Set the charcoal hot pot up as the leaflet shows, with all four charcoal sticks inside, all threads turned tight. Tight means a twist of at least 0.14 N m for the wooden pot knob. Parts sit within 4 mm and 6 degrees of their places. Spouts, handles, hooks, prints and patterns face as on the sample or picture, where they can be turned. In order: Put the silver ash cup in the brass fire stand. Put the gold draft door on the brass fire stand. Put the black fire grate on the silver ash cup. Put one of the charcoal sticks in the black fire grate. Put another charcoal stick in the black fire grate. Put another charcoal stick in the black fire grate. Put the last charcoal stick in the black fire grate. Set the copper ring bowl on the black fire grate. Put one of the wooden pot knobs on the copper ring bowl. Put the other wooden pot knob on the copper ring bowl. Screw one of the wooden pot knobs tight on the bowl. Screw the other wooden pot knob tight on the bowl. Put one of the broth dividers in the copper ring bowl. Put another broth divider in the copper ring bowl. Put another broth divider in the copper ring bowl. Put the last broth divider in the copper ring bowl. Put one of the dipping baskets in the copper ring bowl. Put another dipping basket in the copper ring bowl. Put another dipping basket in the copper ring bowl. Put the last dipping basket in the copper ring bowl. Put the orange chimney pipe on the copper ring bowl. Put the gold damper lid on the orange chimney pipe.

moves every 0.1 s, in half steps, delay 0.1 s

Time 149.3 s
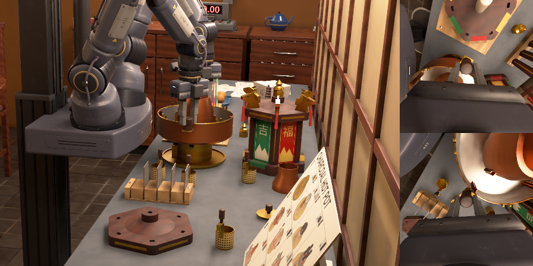C515 R495611691499600500582501558030e463499643 L505610761501600499599499517030e464491789

R498500496497618500500 L500500503501618498500
R500500497496618499500 L502500504502618497500
R500500497496618499500 L502500504502618497500
R500500497497620500500 L503500502501620498500
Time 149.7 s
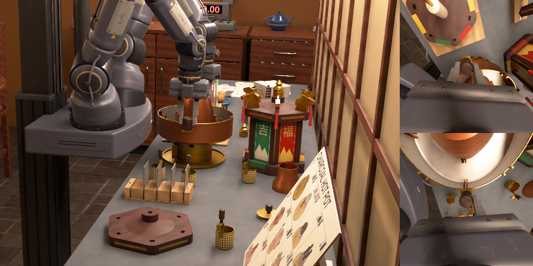C515 R495611690499600500598501479030e461497647 L505610761500600499579499438030e464492792

R500500497498622499500 L503500502501622498500
R501500496498620499500 L503500502502620497500
R501500496497620500500 L503500502502620497500
R501500496496620499500 L503500502502620497500
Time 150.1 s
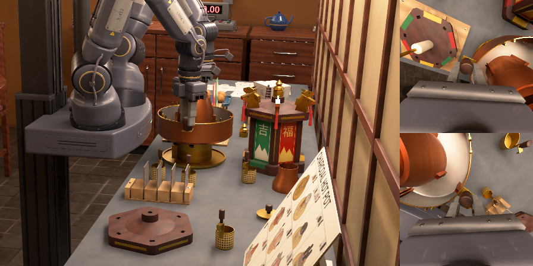C515 R495611691499600500558501419030e459494652 L505610761500600499517499402030e465493795

R501500496496620499500 L503500502501620498500
R501500496496620499500 L504500501502618497500
R501500496496620499500 L503500500502620497500
R499500494496618499500e495494522 L503500500502618497500
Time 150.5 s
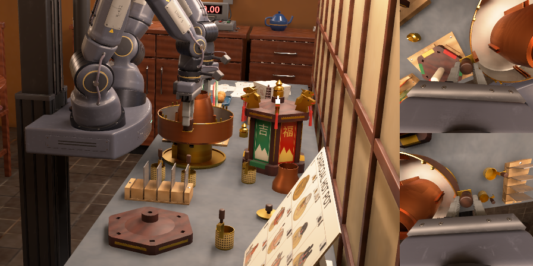C515 R495611691499600501468500405030e457493657 L505610761500600499430500429030e466494798

R499500494496618499500 L503500500502618497500e508508519
R499500494496618502500 L503500500501618496500
R498500496496620502500 L503500500501620496500
R497500495496618502500 L503500500501618496500
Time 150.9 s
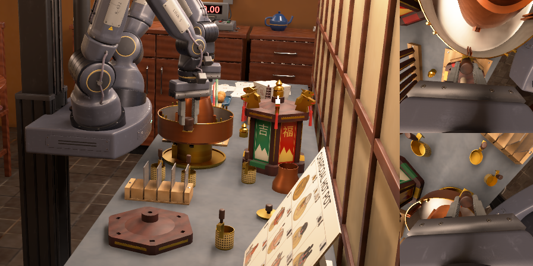C515 R495611691500600501408500460030e456491661 L505611761500600499400500504030e467496801

R497500495497620500500 L503500500501618496500
R497500495497620500500 L502500501501618496500
R497500495497600500500 L502500501501600496500
R497500495497554500500 L502500501500554497500
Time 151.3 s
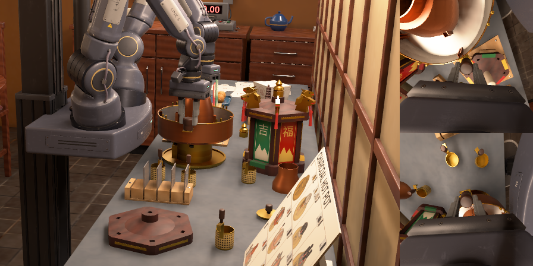C515 R495611691500600500409500542030e454490668 L505611761500600500436500577030e468497804

hold
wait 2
R498500499500500500500 L498498499500500500500
hold
hold
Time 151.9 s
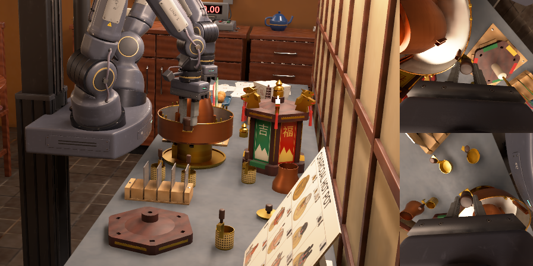C515 R495611691500600500421500562030e453490670 L505611761500600500456500590030e469498804

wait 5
R498498499500500500511 L498498499500500500511
hold
hold
hold
hold
R497500500
R496500499500492500500 L497500500498492499500
